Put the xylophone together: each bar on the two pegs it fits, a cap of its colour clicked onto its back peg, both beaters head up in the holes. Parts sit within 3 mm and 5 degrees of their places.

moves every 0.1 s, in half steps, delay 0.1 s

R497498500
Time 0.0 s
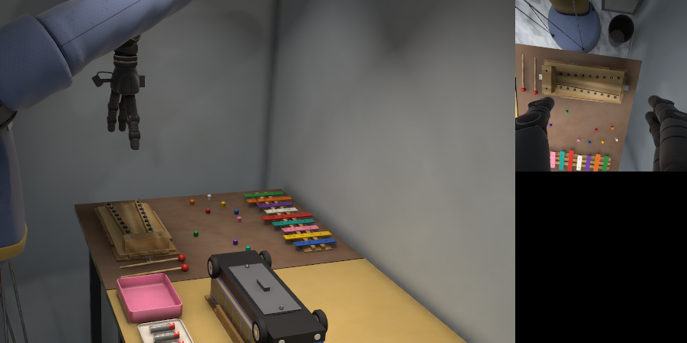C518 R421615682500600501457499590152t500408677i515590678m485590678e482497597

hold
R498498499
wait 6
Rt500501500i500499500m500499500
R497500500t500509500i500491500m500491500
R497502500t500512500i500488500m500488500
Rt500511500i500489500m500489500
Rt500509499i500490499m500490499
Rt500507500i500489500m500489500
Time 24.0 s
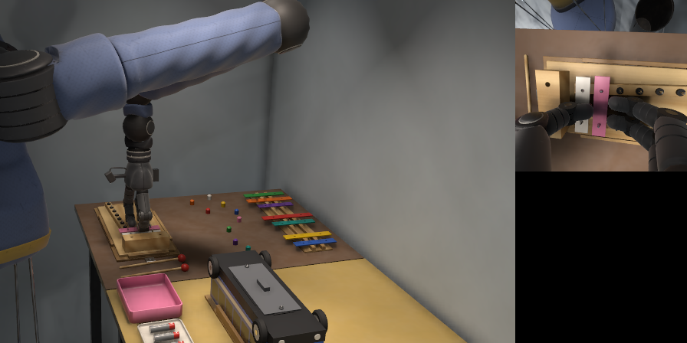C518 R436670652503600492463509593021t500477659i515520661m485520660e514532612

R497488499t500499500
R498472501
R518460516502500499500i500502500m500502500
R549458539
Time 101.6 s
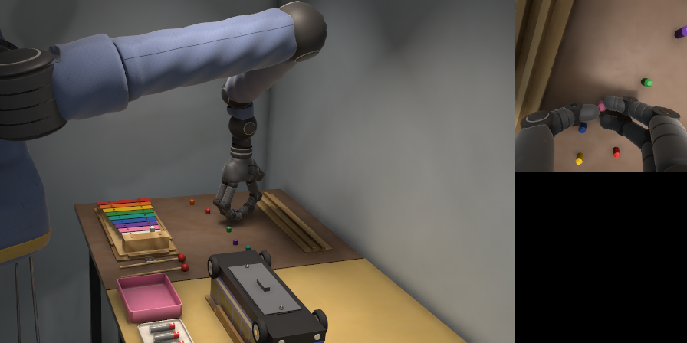C518 R498673694500600500425500434003t500486658i515513660m485509659e522533602

R441424461e504454474
R409462440e506476480
R395490429e505492487
R391498429e502498495
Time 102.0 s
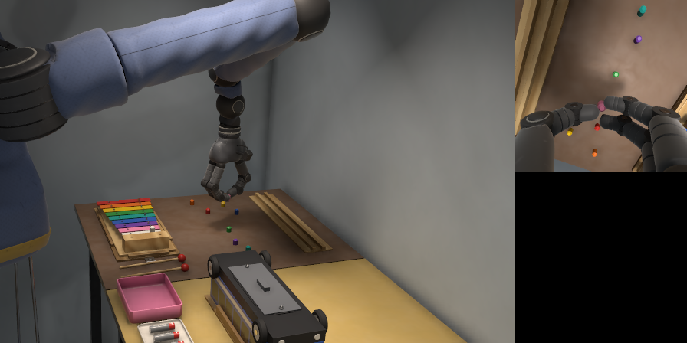C518 R487659686500600501425501434003t500486658i515513660m485509659e522523596

R390502427e499504503
R389502425e497504508
R390502427e495506513
R393502430e489508520
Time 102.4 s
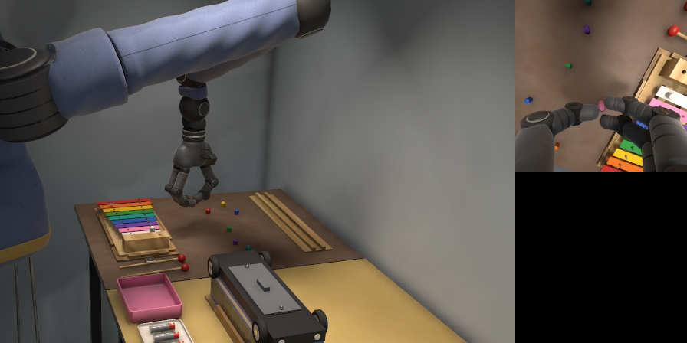C518 R464659671501600501425501434003t500486658i515513660m485509659e522522596

R406502439e489508520
R425502451e489508520
R448506467
R469508479
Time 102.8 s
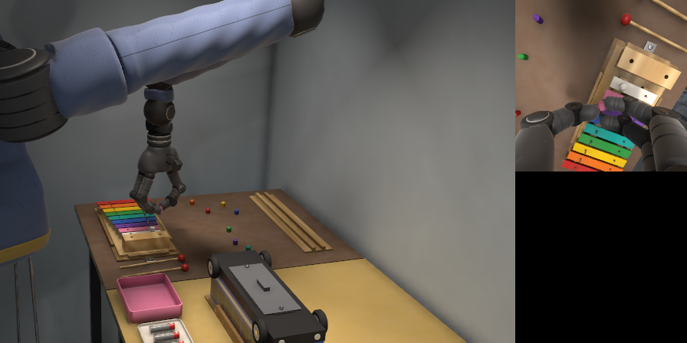C518 R445660658501600501425501434003t500486658i515513660m485509659e519522601

R484506490
hold
hold
hold
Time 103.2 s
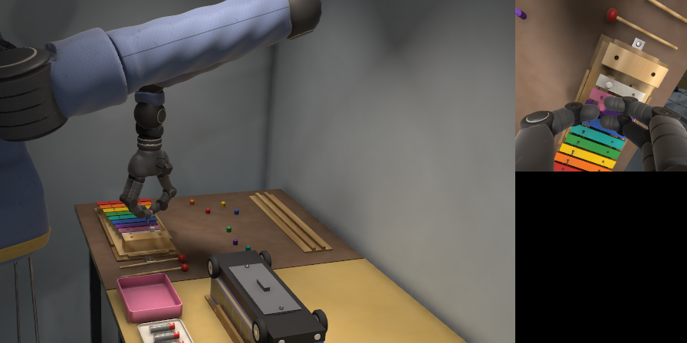C518 R441661656500600500425500434003t500486658i515513660m485509659e518524603

R497510499
R497522499
R499528498
R498524501
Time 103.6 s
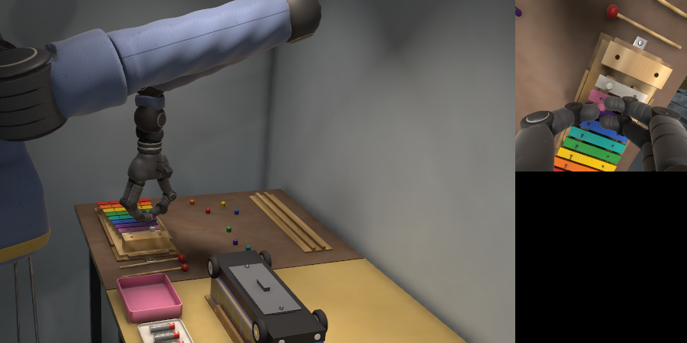C518 R441664655500600500425500434003t500486658i515513660m485509659e519526603

R497520499
R497514499
R497508499
hold
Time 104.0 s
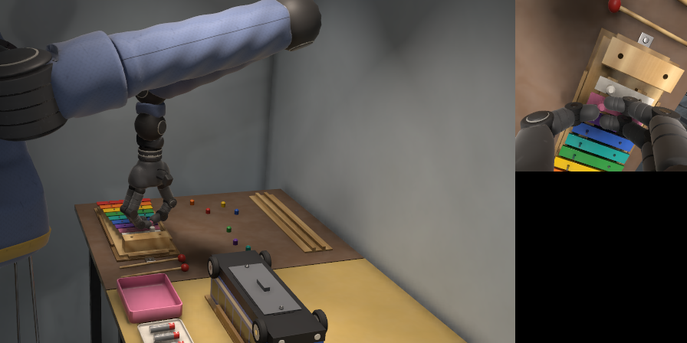C518 R441669655500600500425500434003t500486658i515513660m485509659e519529604

hold
Rt500503499i500494497m500498499
Rt500507496i500490495m500495497
Rt500512493i500487493m500491495
Rt500513492i500486492m500492495
R497504499t500513493i500485492m500494497
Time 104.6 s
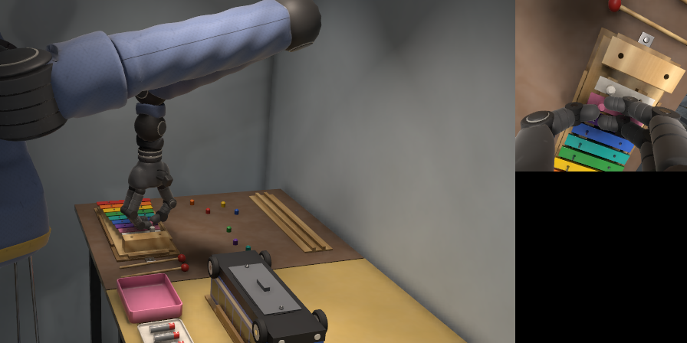C518 R441669655500600500425500434000t500486658i515513660m485505657e519530605

R497510499t500513492i500484491
R497514499
R496518500t500513493e500512504
R496516500t500514492i500484493
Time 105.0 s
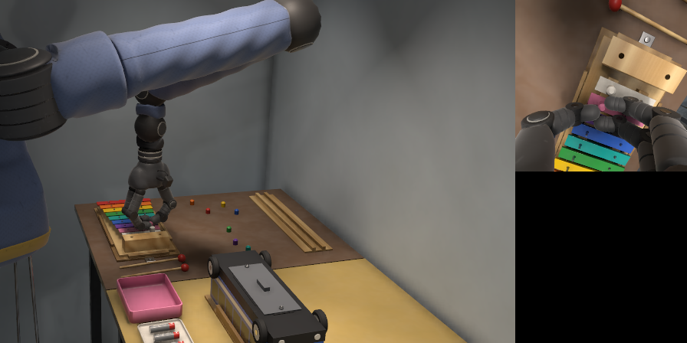C518 R441670656500600500425500434000t500487657i515514660m485500655e519530605

R496516500
hold
hold
R497506499t500507497i500492497m500499500
R497498499t500499500i500499500m500499500
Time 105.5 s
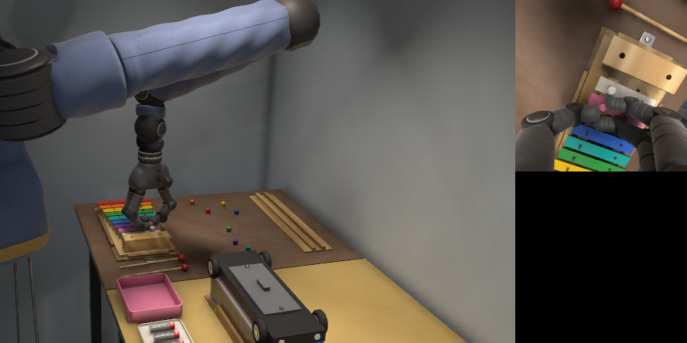C518 R441670656500600500425500434000t500487657i515514660m485501655e519530605

R496498500t500498500i500501500m500501500
R496494500t500497500i500503500m500503500
R497480499t500496500i500504500m500505500
R504462498t500495501i500505500m500511502
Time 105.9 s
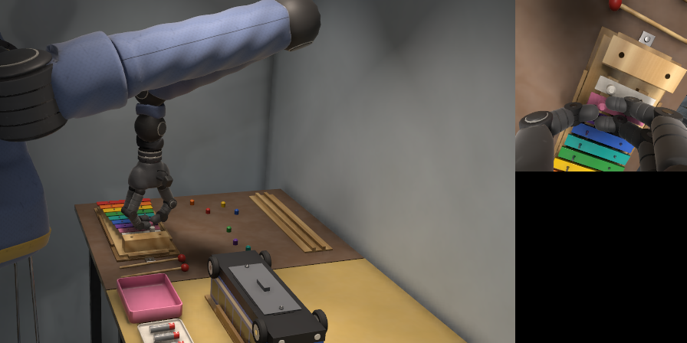C518 R441669656500600500425500434002t500485658i515516660m485502655e519530605

R530452497t500497501i500503500m500512504
R564454500i500500501m500511504e529466438
R596476498t500499500i500499500m500507503e539480423
R614498499m500504502e544500418
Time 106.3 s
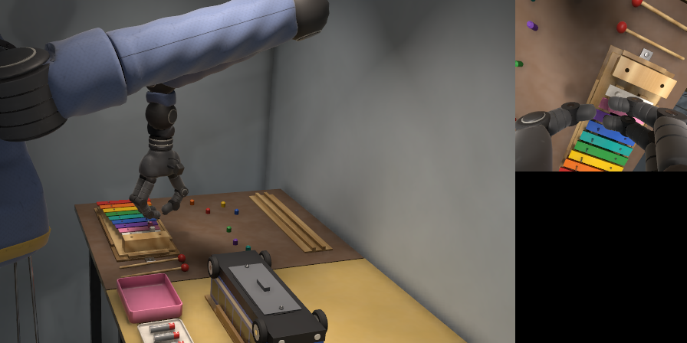C518 R451660655500600501425500434013t500481658i515519660m485514658e522523597

R620510498e543512421
R621510500m500502501e539510425
R617510497e533510432
R611510498e529514438
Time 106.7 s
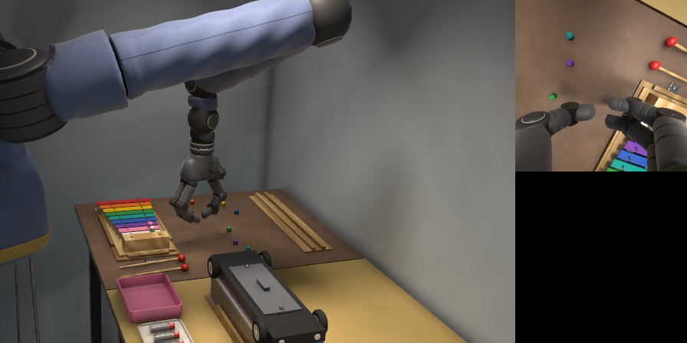C518 R477663655499600500425499434015t500480658i515519660m485517660e531523581

R596514498e522514452
R572520500e513516475
R539524500
R515524500
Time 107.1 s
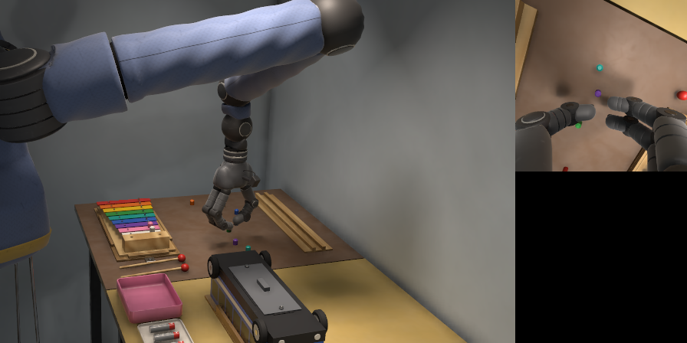C518 R495667654499600500425499434015t500480658i515519660m485518660e535526571

R502514499
hold
hold
hold
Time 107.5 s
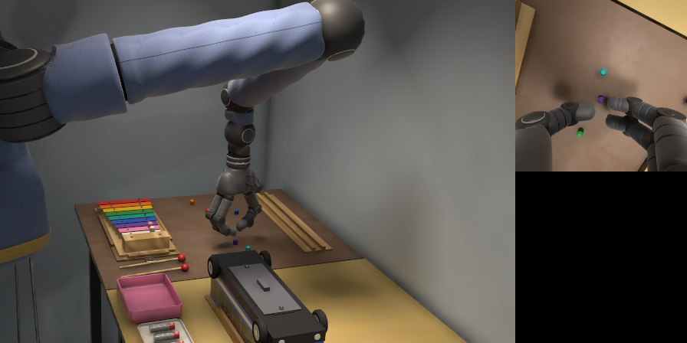C518 R497670654500600500425500434015t500480658i515519660m485518660e536528570

hold
R497514503
R497530503
R498536501
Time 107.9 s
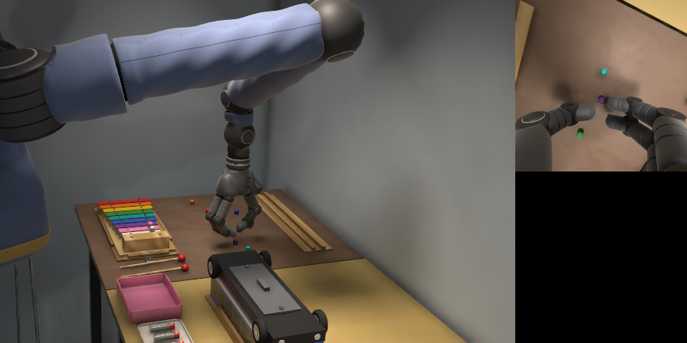C518 R497672655500600500425500434015t500480658i515519660m485518660e536529571

R497530499t500504501i500496500m500496500
R497518499t500505501i500495500m500495500
Ri500495500m500495500
Rt500504500i500495500m500495500
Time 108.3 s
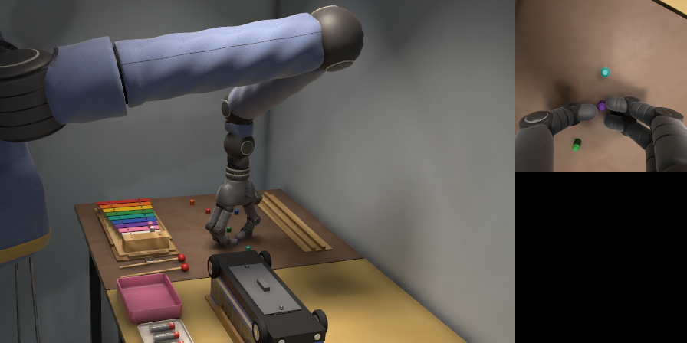C518 R497678655500600500425500434008t500484659i515515660m485515660e536534573

Rt500499500i500499500m500495500
Rm500495500
Rt500500499i500499499m500498500
Rt500503498i500497499m500500499
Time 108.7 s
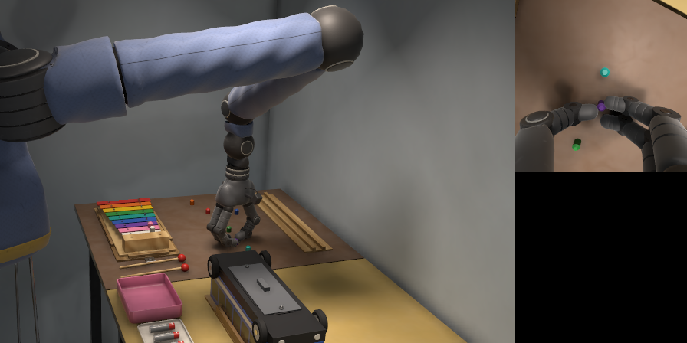C518 R497677655500600500425500434005t500484659i515514661m485509660e536534573

R498494501t500504498m500500499
R497476499i500497499
R496452500t500503499i500497498e498472490
R483422501i500496498e494452487
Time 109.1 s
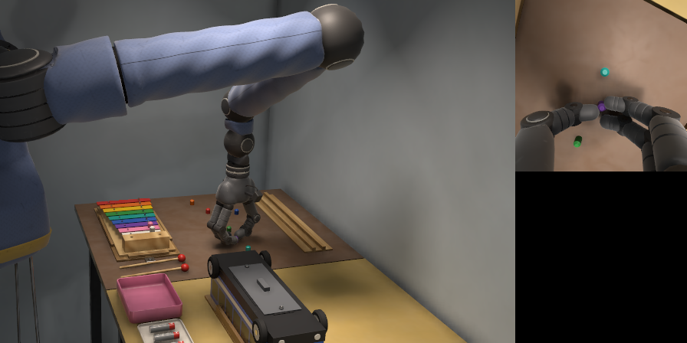C518 R497675655500600500425500434003t500486658i515514661m485509659e536533572

R462404504e489446494
R424428511e480460524
R386466515e471482562
R365494517e466500584
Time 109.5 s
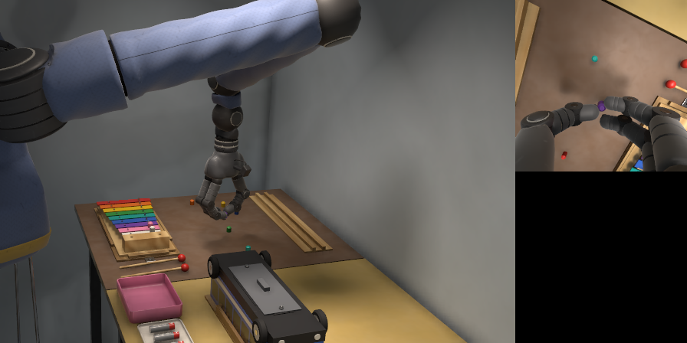C518 R486659656500600501425501434003t500486658i515513660m485509659e534522572

R363500518e463506587
R365502517e460508586
R371500515e454508587
R385500513e456510577
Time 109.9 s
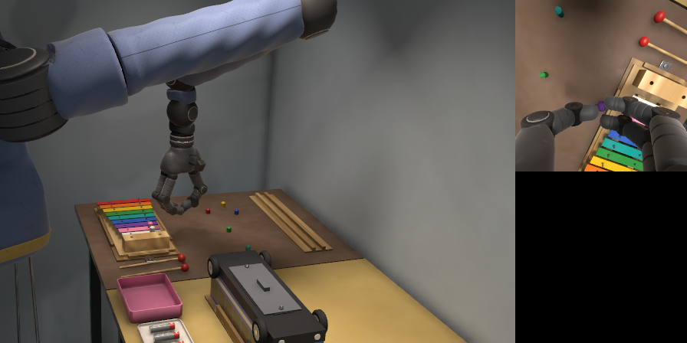C518 R457660660501600500425501434003t500486658i515513660m485509659e525522591

R406500510e463512563
R435506508e475514542
R460508505
R481506502
